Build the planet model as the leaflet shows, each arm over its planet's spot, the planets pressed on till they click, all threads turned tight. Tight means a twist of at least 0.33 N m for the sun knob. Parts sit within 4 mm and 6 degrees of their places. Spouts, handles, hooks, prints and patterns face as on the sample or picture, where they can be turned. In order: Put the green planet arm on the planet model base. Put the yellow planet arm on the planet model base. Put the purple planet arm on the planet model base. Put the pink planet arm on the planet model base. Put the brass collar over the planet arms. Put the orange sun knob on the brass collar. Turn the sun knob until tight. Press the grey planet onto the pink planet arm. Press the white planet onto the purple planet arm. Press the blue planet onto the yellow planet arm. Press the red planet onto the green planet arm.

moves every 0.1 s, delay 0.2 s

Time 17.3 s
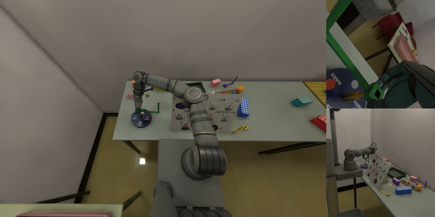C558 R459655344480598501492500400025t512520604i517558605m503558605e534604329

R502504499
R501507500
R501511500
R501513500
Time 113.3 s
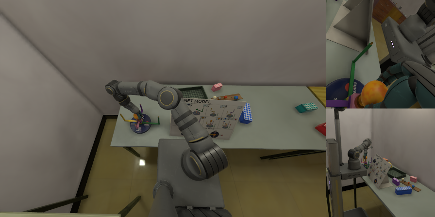C558 R458652333501600501575500434041t512511605i518564605m503565606e506588318

R500498500500484500500t500498500i500501500m500501500
R501498500500474500500t500498500i500501500m500502500
R501499500500458500500t500496500i500504500m500505500
R502499500500444500500t500494500i500508500m500509499
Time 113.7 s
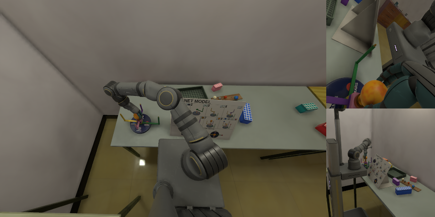C558 R458651333500600501583500445045t512509605i518567605m503567606e506588317

R501499500500436500500m500507500
R501499500500434500500t500497500i500504500m500504500
R501499500500433500500
R501499500500433500500
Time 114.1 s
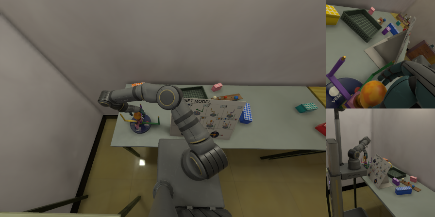C558 R458651333500600501600500509058t512504605i518574605m503575606e506582315

R501499500500433500500
R501500500500433500500
R501500499500433499500e543474496
R502500499500433499500
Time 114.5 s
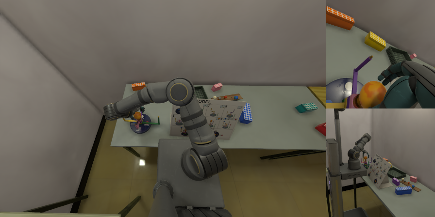C558 R458651334499600500561500579059t512503605i518575605m503575606e514571313

R502500499500433500500
R502499500499433500500e552487496
R501499499499433500500
R501499500499434500500
